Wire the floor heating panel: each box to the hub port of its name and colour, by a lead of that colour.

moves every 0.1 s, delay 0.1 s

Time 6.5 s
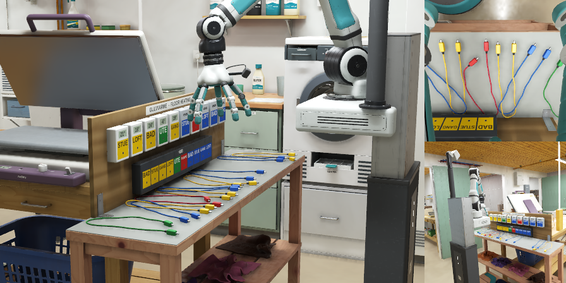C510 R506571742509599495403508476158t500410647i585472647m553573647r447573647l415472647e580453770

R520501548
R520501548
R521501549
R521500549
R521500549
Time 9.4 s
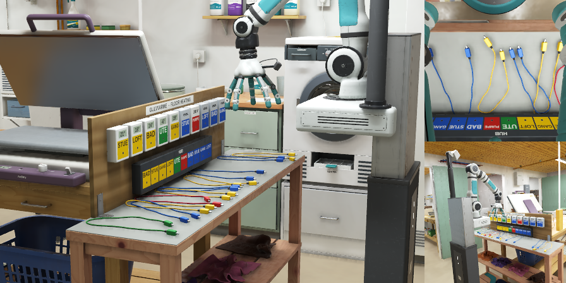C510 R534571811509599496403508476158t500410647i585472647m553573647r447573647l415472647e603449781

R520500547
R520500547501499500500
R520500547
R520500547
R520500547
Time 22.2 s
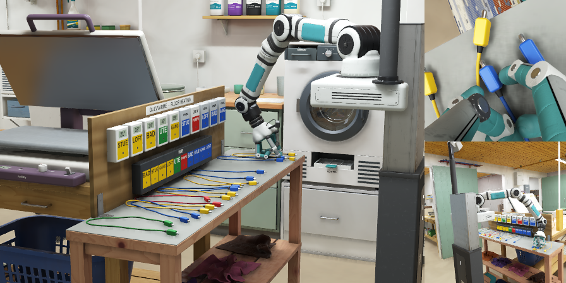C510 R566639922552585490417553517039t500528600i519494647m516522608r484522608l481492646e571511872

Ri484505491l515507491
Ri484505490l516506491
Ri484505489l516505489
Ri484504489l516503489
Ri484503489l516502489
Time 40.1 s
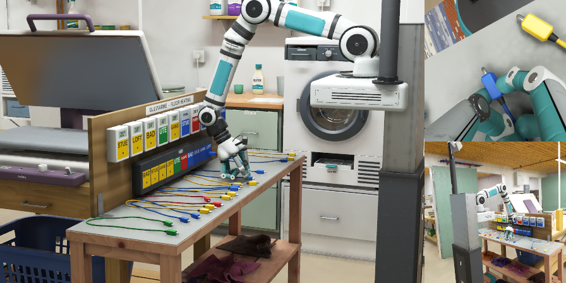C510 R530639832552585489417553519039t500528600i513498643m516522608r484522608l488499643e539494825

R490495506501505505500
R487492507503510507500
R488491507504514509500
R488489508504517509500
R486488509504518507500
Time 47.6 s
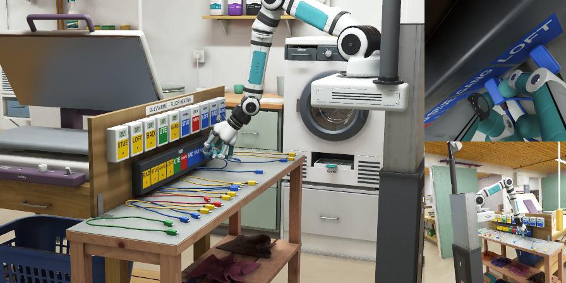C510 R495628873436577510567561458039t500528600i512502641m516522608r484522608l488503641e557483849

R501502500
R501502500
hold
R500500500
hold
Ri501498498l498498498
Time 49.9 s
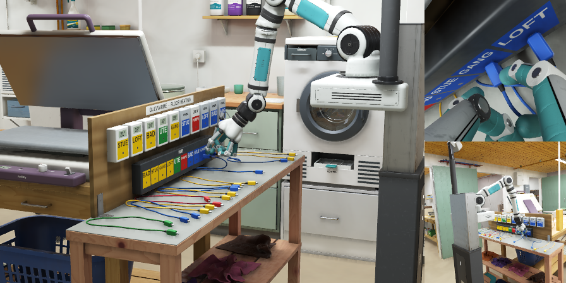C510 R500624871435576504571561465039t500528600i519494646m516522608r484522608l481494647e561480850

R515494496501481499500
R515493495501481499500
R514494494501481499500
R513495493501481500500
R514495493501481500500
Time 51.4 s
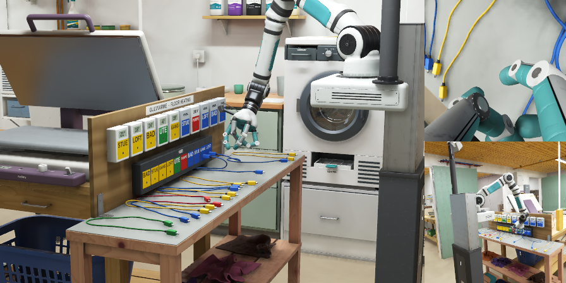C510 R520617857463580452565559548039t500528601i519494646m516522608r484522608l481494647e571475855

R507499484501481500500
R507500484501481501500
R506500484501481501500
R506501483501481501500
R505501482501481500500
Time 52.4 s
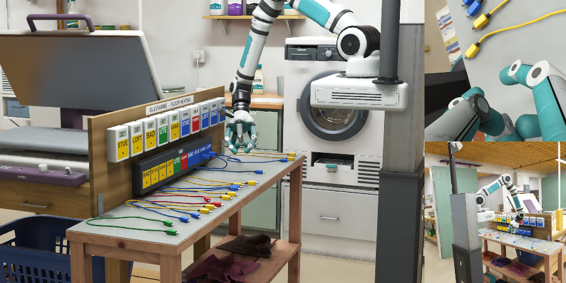C510 R526617838500582442516557581039t500528601i519494646m516522608r484522608l481494647e561475847

R500503481500481501500
R500503481500482502500
R500503480500482502500
R499503480501481501500
R498504480501481501500
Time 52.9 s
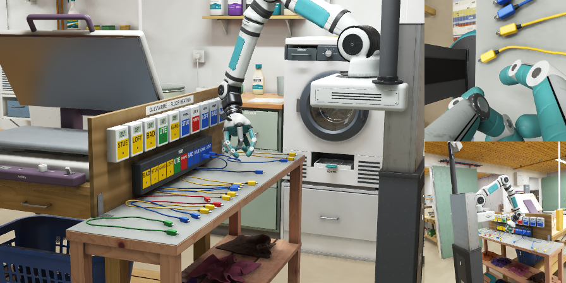C510 R526618828518582446486557581039t500528600i519494646m516522608r484522608l481494647e555477839

R497505481500481502500
R497505481500481502500
R497505482500481501500
R496505482500482501500
R496506483500482501500
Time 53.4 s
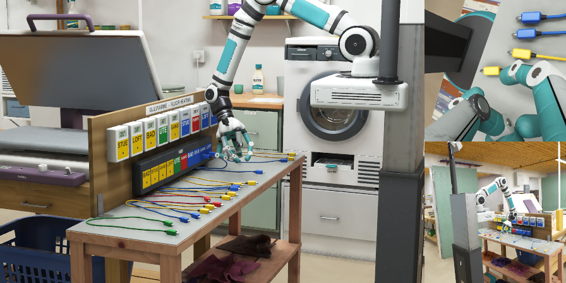C510 R524620818534583456457556571039t500528601i519494646m516522608r484522608l481494647e548479829

R496506484499481502500
R495507485499481502500
R495507487500481502500
R495508488500482501500
R495508489499482501500
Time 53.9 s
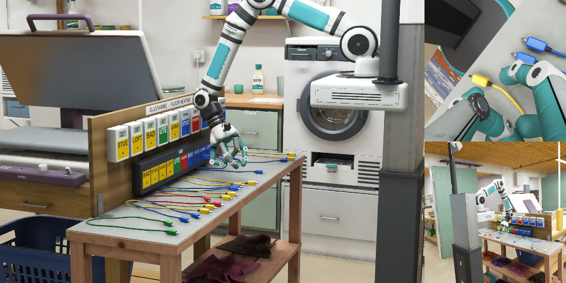C510 R521624810545584469434554552039t500528600i519494646m516522608r484522608l481494647e542483818

R494508490499481501500
R494509492499481502500
R494510494499481502500
R495510497499482501500
R496509499499485501500
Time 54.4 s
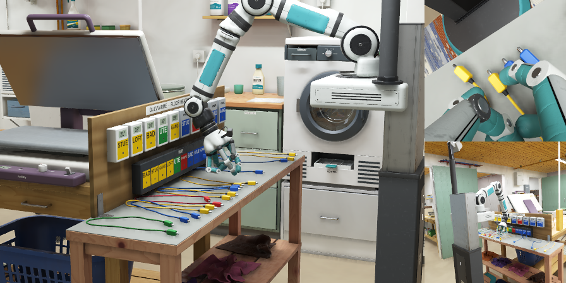C510 R518628806551585485419553524039t500528600i519494646m516522608r484522608l481494647e538488810

R498505500500491501500
hold
hold
hold
R503506505500499500500
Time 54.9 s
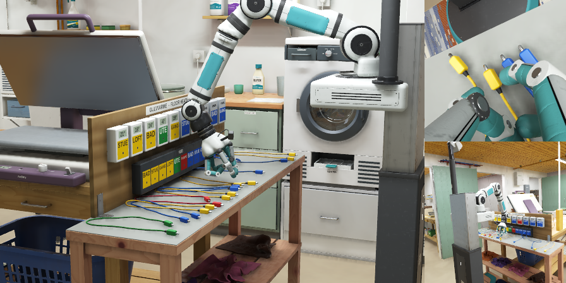C510 R517630806552585491417553515039t500528600i519494646m516522608r484522608l481494647e537490807

R505512510500498500500
R505516509500498500500
R503517505500498500500
R502516502
R501513501
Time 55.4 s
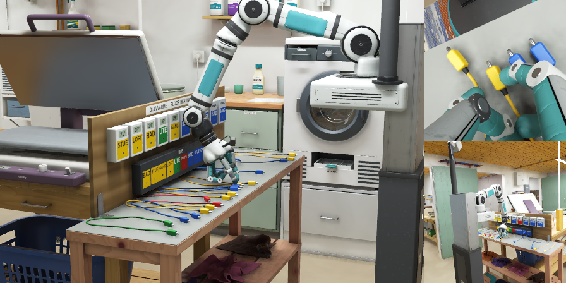C510 R518637809553585492416553512039t500528600i519494646m516522608r484522608l481494647e535495808

R501507498
R501503496i500500501
R501501497i501500501
Ri502500502
Ri503500502
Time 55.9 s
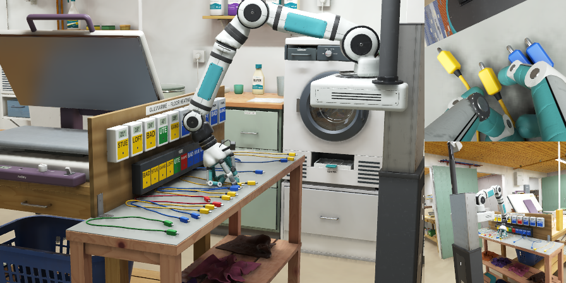C510 R518639808553585492416553512039t500528601i518493646m516522608r484522608l481493647e534498808

Ri504501502
Ri503501501l508503500
Ri502501500l516505491
Ri488505496l516506491
Ri487505495l511504492
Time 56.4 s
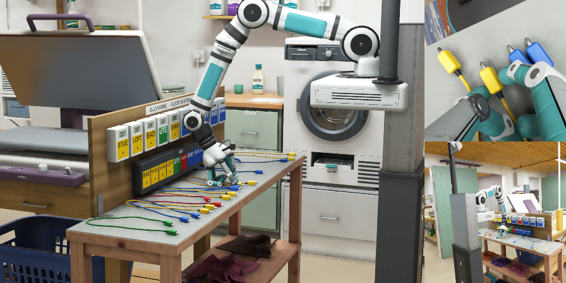C510 R518639808553585492416553512039t500528600i519494647m516522608r484522608l491497643e534498808

hold
Ri490505495l508499496
hold
Rl508498496
Ri491506495
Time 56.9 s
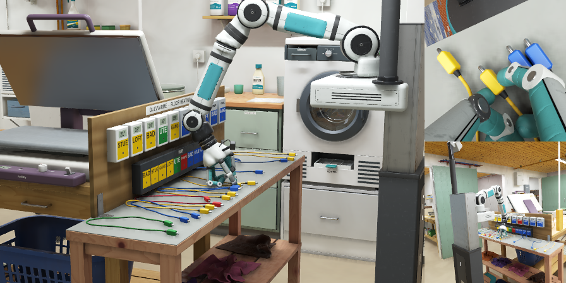C510 R518639808553585492416553512039t500528601i517494647m516522608r484522608l492499642e534498808

hold
hold
R504497501l507498496
R506493501
R510494501
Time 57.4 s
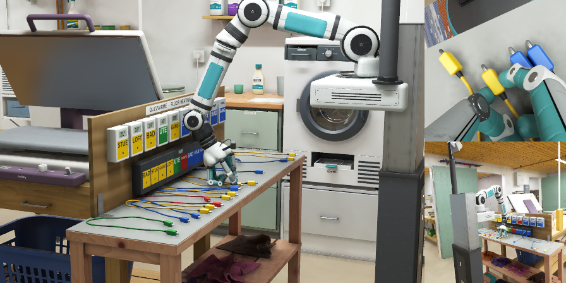C510 R519638808553585492416553512039t500528600i517497647m516522608r484522608l492498642e534497808

R514499501i490501495
R512505501l506500497
R506507501i490500496l505501497
R502506500i490500496
hold
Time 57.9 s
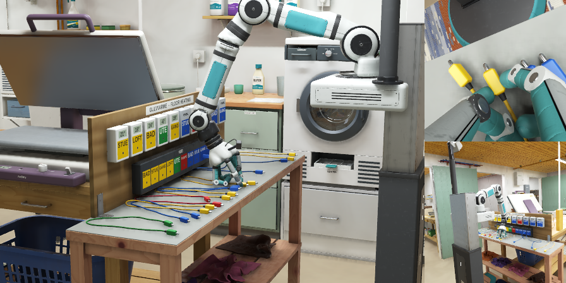C510 R523639808553585492416553512039t500528601i517497647m516522608r484522608l492498642e535495808

R502502501l507501496
hold
Ri503499500l492497500
Ri504499500
Ri506498500l492497500
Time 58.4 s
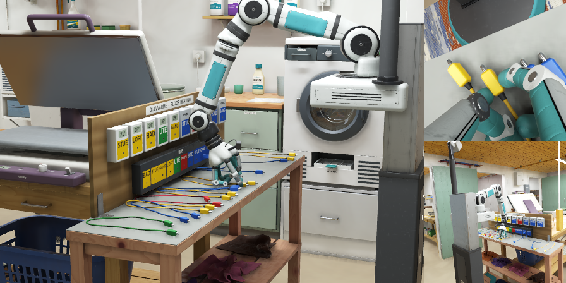C510 R523639808553585492416553512039t500528600i517496647m516522608r484522608l488497641e535495808

Ri506498501l492497499
Ri506499502l492498500
Ri502501502l495499501
Ri498503502
Ri494504500
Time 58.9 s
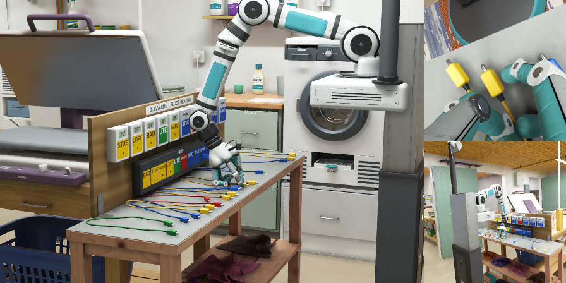C510 R523639808553585492416553512039t500528600i522494648m516522608r484522608l478494641e535495808

Ri492505499
Ri491506497
Ri492507496
Ri495506495
Ri503504498
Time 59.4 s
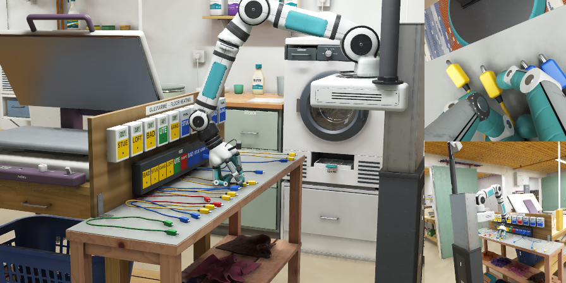C510 R523639808553585492416553512039t500528600i513497646m516522608r484522608l478494642e535495808

Ri509501500
Ri510499501
R500502501500502501500i513496504
R500503502i514492506
Ri508493505
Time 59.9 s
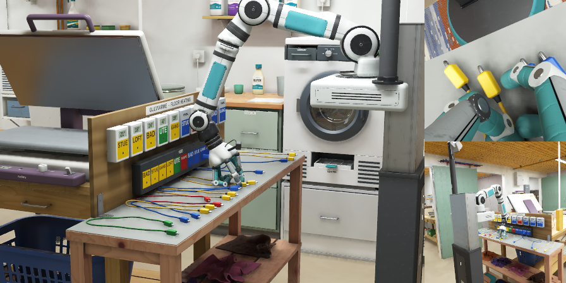C510 R523639809552585491416553514039t500528600i520496645m516522608r484522608l478494642e535495808

Ri501496503
Ri494501501
Ri493506500
Ri501503499l508501501
Ri494505498l509501500
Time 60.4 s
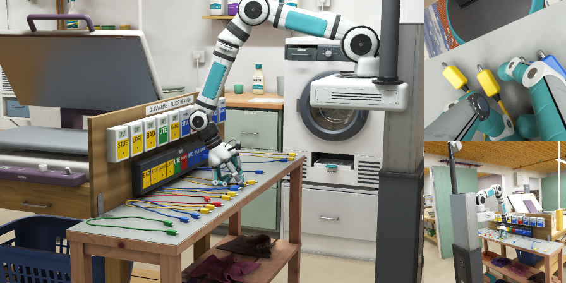C510 R523639809552585491416553514039t500528601i520491649m516522608r484522608l478494642e535495809

Ri484508491l510502499
Ri485510491l511504496
Ri486511490l512504495
Ri486512489l512503494
Rl512502494
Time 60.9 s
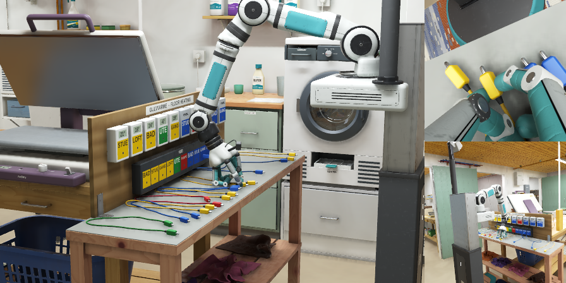C510 R523639809552585491416553514039t500528600i512496644m516522608r484522608l487498642e535496809

Ri486510489
Ri486509489
Ri486508490
hold
hold
R494499503500498502500
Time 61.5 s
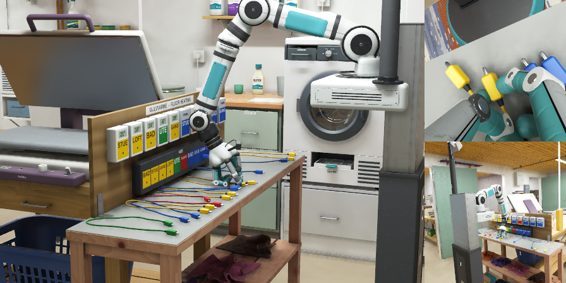C510 R523639809552585491416553514039t500528601i512499643m516522608r484522608l487499642e535495809

R487495506501494504500
R483491507501489505500
R483487506500485505500
R483483506500482505500i487503491l511501494
R483482506500481505500
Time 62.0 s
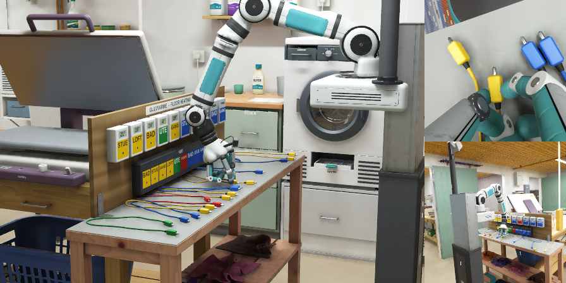C510 R516636811548588499412548501039t500528600i512505642m516522608r484522608l487498642e536492807

R483481505500481504500i488502492l510503494
R484480504500481503500i491500495l509505495
R484479502500481502500i494498497l507507495
R484480501500481502500
R485481499500481502500
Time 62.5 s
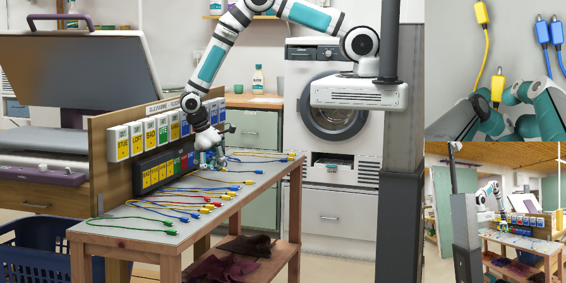C510 R506625814539591514414542470039t500528600i509511639m516522608r484522608l488498643e539484802

R486481498499481501500
R487483496499481500500
R487484494500481501500
R489487493500481501500
R490490492500481500500
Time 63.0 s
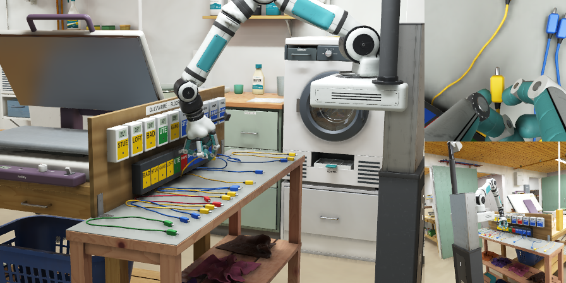C510 R498615813530592526429540441039t500528600i510511639m516522608r484522608l488499643e542478797

R492494490500481500500
R492496489501481500500
R494498488501481500500
R495500487501481500500
R497500487501481500500
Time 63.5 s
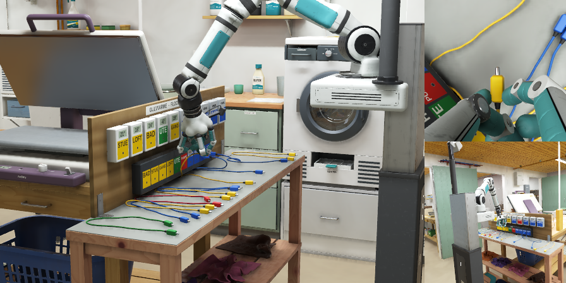C510 R492612807520591535454540421039t500528600i510511639m516522608r484522608l488499643e544476791

R497501486501481500500
R498501486501481500500
R498501486501481500500
R498502487502481500500
R497504487502481500500
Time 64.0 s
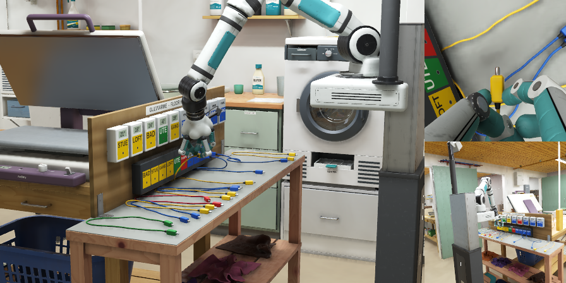C510 R490612800506591542485542411039t500528600i510511639m516522608r484522608l488499643e546474785

R498506487502481500500
R498507488502481500500
R496507489502481501500
R495508490502481501500
R495510491502481501500
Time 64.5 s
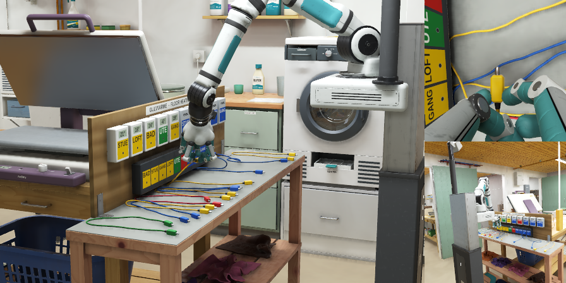C510 R487615793491589545517546413039t500528600i510511639m516522608r484522608l488499643e547474779

R494511493503481501500
R493511495503481502500
R492510496502481502500
R492510497502481502500
R491510499502481502500
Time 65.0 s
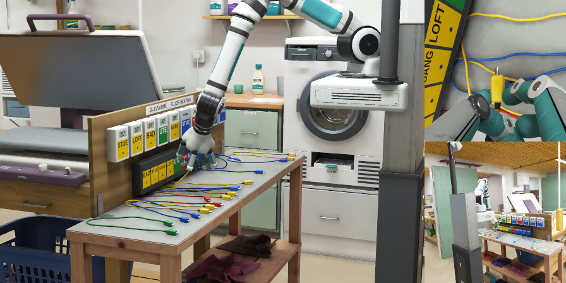C510 R482620789473586543545551426039t500528601i510511639m516522608r484522608l488499643e546477776

R491510501502481502500
R490509503502481502500
R490509505502481503500
R490508506502481503500
R489506508501481503500
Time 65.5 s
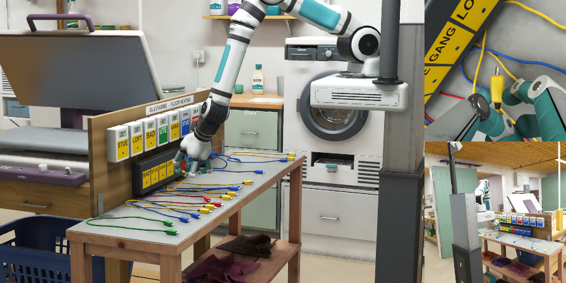C510 R476625789457584534565555448039t500528600i510511639m516522608r484522608l488499643e543480778

R488505508501481503500
R488503508501483503500
R490502507501485503500
R494501504501490502500
hold
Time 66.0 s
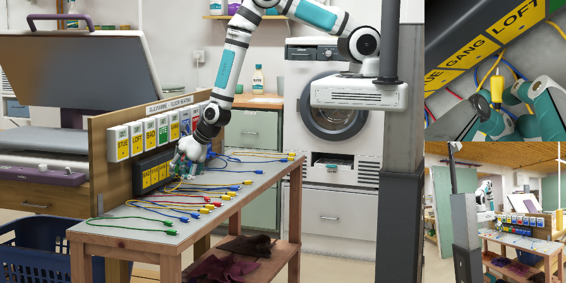C510 R469627793444581520576559472039t500528601i510511639m516522608r484522608l488499643e541482786

hold
hold
R501501501503496502500
R501502501506492504500
R501503501508489505500
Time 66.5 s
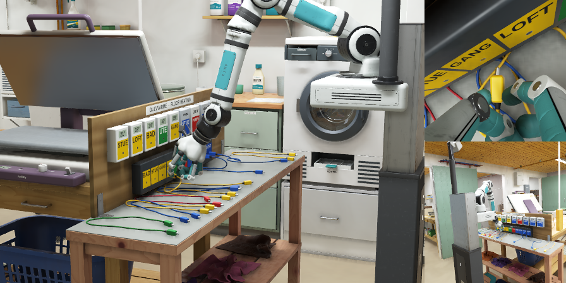C510 R469627793442579519576561478039t500528600i510511639m516522608r484522608l488499643e540483786

R500503500509488506500
R500503500510488506500
R501503500510488506500
R501503501509489506500
R501503501507490505500
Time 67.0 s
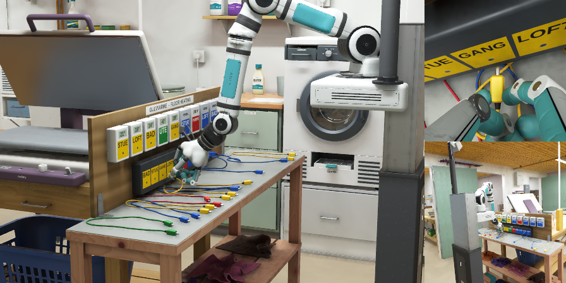C510 R468628793431570518572570505039t500528600i510511639m516522608r484522608l488499643e538487786

R501502500504494503500
R501501500
hold
hold
R500501501504498500500
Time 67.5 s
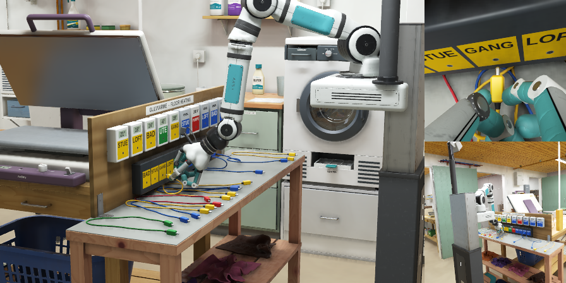C510 R468629793426566516567572516039t500528600i510511639m516522608r484522608l488499643e537490786

R500501502508496500500
R500502501510495499500
R499501501510496500500
R497500502506497500500
R496500503502499500500
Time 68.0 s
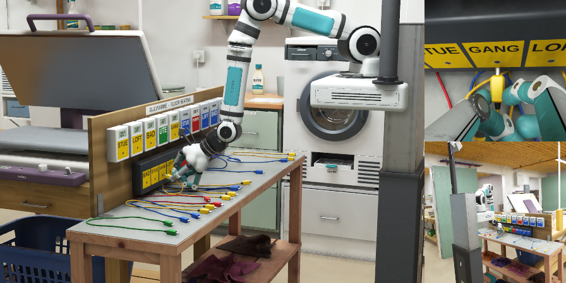C510 R467630793425563520566568531039t500528600i510511639m516522608r484522608l488499643e537491785

R495500503
R496500502
R496499502
R496498502
R495498502
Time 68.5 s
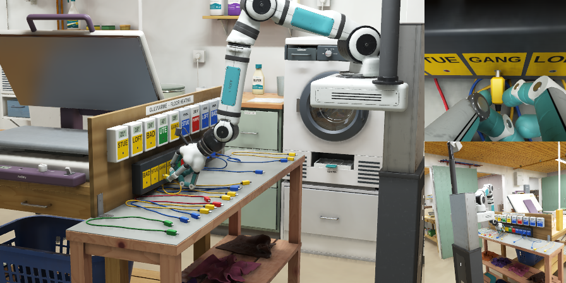C510 R465630794426564520567568531039t500528601i510513638m516522608r484522608l487501642e537492785

R495498502
R497499502
hold
hold
R497499500500506501500
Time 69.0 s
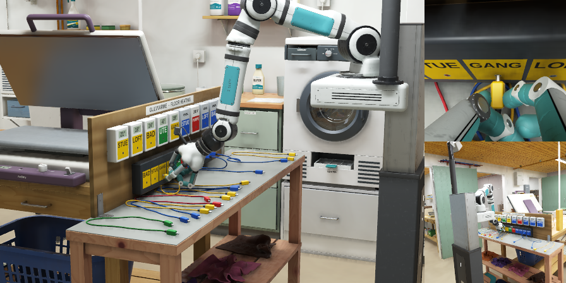C510 R464629794426564520567568531039t500528600i509513638m516522608r484522609l487501642e537492786

R496500500500511501500
R496500499500511501500
R497500499500508500500
R498500501500500500500
R499500502500493501500
